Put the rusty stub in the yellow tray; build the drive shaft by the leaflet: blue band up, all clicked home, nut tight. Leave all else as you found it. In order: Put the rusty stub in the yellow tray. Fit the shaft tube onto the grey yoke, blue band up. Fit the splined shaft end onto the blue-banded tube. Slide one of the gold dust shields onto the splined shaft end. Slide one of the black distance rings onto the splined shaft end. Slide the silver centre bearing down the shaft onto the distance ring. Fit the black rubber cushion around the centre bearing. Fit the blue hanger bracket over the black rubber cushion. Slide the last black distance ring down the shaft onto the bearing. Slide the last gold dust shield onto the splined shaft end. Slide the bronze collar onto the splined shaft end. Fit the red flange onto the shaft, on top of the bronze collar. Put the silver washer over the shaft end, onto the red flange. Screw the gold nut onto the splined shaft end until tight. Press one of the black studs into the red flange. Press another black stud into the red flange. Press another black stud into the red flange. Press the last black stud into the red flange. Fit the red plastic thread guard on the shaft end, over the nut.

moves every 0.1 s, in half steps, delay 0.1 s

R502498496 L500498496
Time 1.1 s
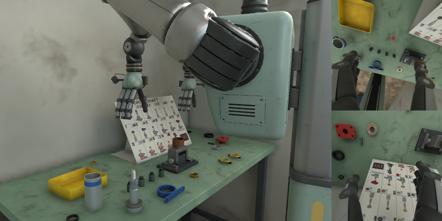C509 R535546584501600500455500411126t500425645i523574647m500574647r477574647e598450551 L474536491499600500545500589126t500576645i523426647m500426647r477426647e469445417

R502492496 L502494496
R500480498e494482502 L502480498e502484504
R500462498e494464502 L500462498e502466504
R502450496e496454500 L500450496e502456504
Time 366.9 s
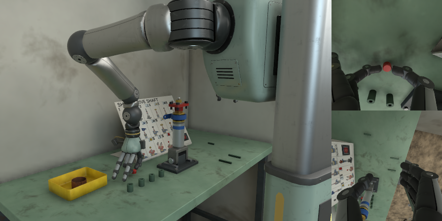C509 R579533564500600500590500457063t500459644i523540646m500540646r477539647e647437547 L470600503500600500542500591019t500520629i523397629m500483630r477397629e441481452

Lt500497500m500505500
Lt500497500m500505500
Lt500501500m500501500
Lt500499499i500502502m500504498r500502502
Lt500498498i500506505m500505497r500506505
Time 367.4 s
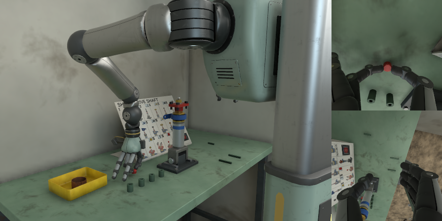C509 R579533564500600500590500457063t500459644i523540646m500540646r477539647e647437547 L470600503500600500542500591014t500518629i523397629m500486631r477397629e441481452

Lt500496498m500506497
Li500506505r500506505
Li500506505r500506505
Lt500495498i500506505m500507497r500506505
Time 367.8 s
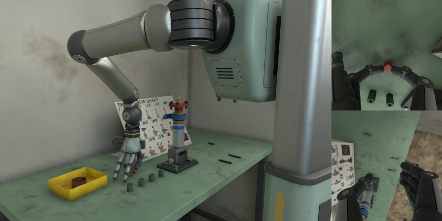C509 R579533564500600500590500457063t500459644i523540646m500540646r477539647e647437547 L470600503500600500542500591014t500518629i523404635m500487630r477404635e441481452

L500498498i500507505r500507505
L500486498
L502470498
L508444503i500503502m500508496r500504502
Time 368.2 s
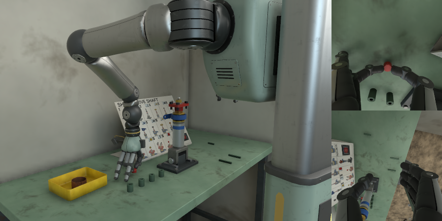C509 R579533564500600500590500457063t500459644i523540646m500540646r477539647e647437547 L470598503500600500542500591013t500518629i523411640m500487631r477411640e441480452

L516422507i500504502r500504503
L521404514r500505503
L527398516
L529394518i500504502r500500499
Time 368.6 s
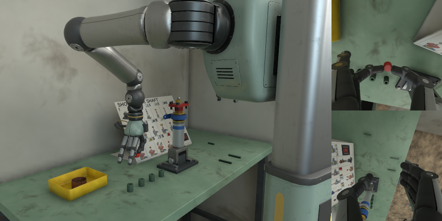C509 R579533564500600500590500457063t500459644i523540646m500540646r477539647e647437547 L473580506500600501542499591013t500518629i523415642m500487631r477415642e440472451

L531398518498500502500t500495497i500504502r500500499e515438517
L537398519i500505502r500502501e520436522
L541398519r500505502e526428522
L545400517i500503501r500506503e531422520
